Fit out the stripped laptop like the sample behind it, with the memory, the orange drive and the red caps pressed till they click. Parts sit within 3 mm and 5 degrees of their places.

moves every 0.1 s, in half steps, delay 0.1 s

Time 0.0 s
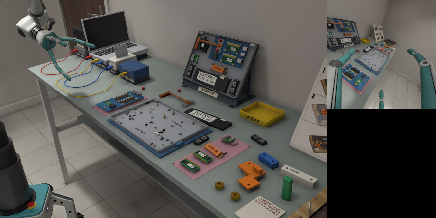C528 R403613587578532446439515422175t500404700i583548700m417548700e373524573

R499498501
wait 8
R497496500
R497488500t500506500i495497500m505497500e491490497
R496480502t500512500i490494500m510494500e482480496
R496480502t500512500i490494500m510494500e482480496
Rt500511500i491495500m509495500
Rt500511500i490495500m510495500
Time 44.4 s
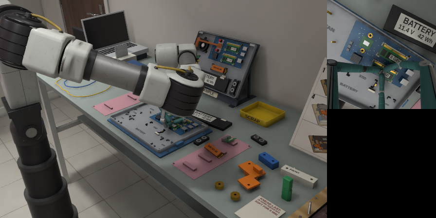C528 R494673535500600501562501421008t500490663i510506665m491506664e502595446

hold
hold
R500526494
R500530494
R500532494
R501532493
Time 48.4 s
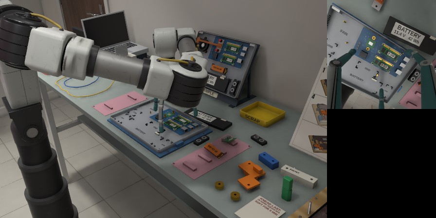C528 R494660536500600501562501421175t500405700i582547700m418547700e504589447

R500484497504502498500
R501466493510506496500t500502500
R507458481524516490500t500503500i499499500m501499500
R511464469536526485500t500506502i493496502m507496502
R515476459548534482500t500504500i497498500m503498500
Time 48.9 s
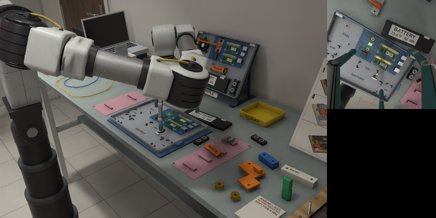C528 R495656535503600508558504419174t500407699i582547700m419547700e505588443

R516482454555538483500t500505500i496498500m504498500
R516484454558538486500i498499499m502499499
R517484456558536489500t500505500i496498500m504498500
R517486456555534492500t500505500i492496500m508496500
R517488456552534495500t500505500i496498500m504498500
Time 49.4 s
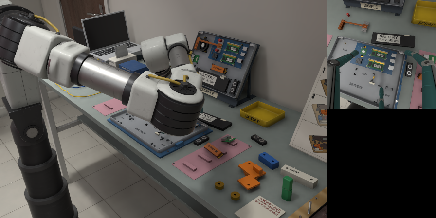C528 R500652527521588543537533413155t500416700i573542700m427542700e496587408

R518490459549534498500t500509500i493496500m507496500
R519492460547532500500t500505500
R518494461541530503500t500508500i492495500m508495500
R519496463535530506500i496498500m504498500
R519498463530530509500t500510500i493496500m507496500
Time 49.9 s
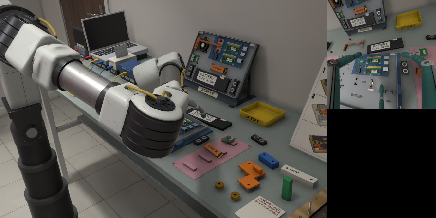C528 R505650521531573560520557420134t500426700i563537700m437537700e487584391

R520500464527530512500t500505500i496498500m504497500
R520500464523530514500t500504500i492495500m508495500
R520502464519530515500t500506500i496497500m504497500
R522502466513530518500t500510500i493496500m507496500
R521504467509530520500t500505500
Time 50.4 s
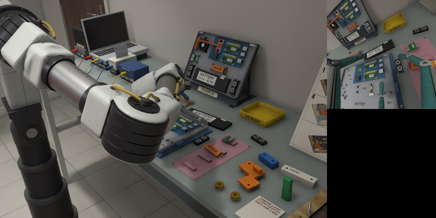C528 R510650514538566565499571429114t500437700i555532700m445532700e480580381

R523504467505530521500t500505500i492495500m508495500
R522506468503530523500t500506500i496497500m505498500
R522506468499530524500t500510500i493496500m504498500
R522506468498532526500t500505500m505497500
R523506470493532527500t500505500i491495500m509495500
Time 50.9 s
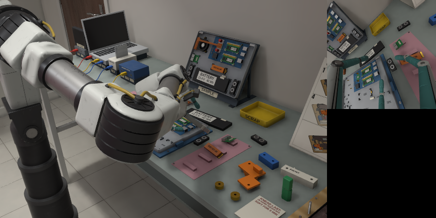C528 R514651507540570559474571434092t500449700i546526700m453527700e479577379

R523508470489534529500t500506500i495497500m505497500
R525510471485534530500t500505500i496498500m504498500
R525510471482536530500t500506500i495498500m505497500
R523510473479536530500t500505500m509495500
R523512473478538532500t500506500i495497500m505497500
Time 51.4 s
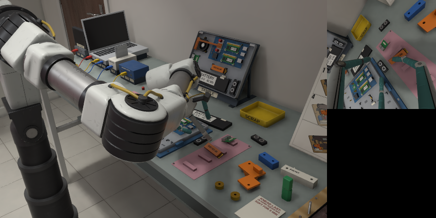C528 R520655499537583542444556439070t500458700i536521700m464521700e481579382

R524512475477538530500t500505500i496497500m505497500e531520543
R525514474475540529500t500506500i495497500m505497500
R522520477475536523500t500505500i495497500
R517526480478532520500t500505500i495497500m505497500
R511524486483522514500t500505500i495497500
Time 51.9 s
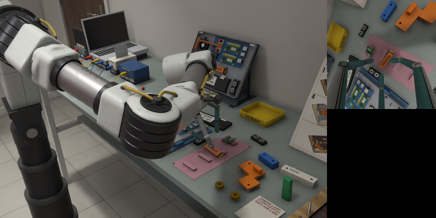C528 R524659493528593522423536448055t500466700i530517700m471517700e486583389

R505516491t500504499i496497499m505497499
Rt500501500i499499500m501499500
Rt500501500i499500500
hold
Ri499500500
hold
R496508502
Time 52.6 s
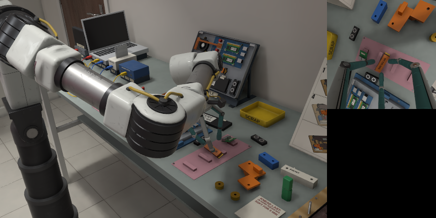C528 R526662491525596515417529452046t500471700i526515700m475514700e489586394

R494522500500500497500
R494534500
R499536501
R500528500
R501516501
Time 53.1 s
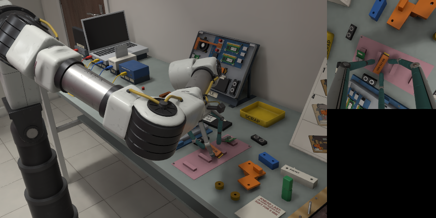C528 R525667491526595515417530452046t500471700i526515700m475514700e488587394

hold
hold
Rm500501500
Rt500504500i497498500m504499500
Rt500510500i492495500m509496500
Rt500512500i490494500m510495500
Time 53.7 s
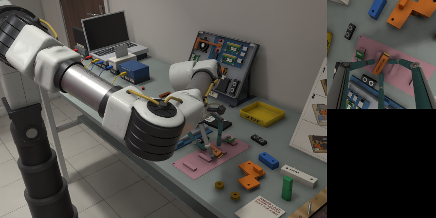C528 R526668492526595515417530452041t500473700i524513699m476513699e488588394

Rt500512500i490495500m510495500
Rt500502499i498499499m502499499
Rt500506497i495496497m506496497
Rt500509496i491494496m509493496
Rm509494497
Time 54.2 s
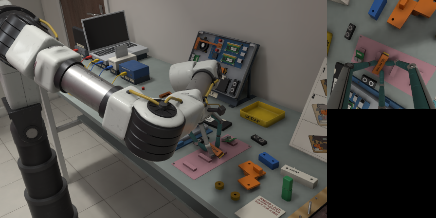C528 R526668492526595515417530452027t500479700i516511699m484511699e488588394

Rt500510497i492494497m508493497
Ri495494498
R497500500m504494499
hold
hold
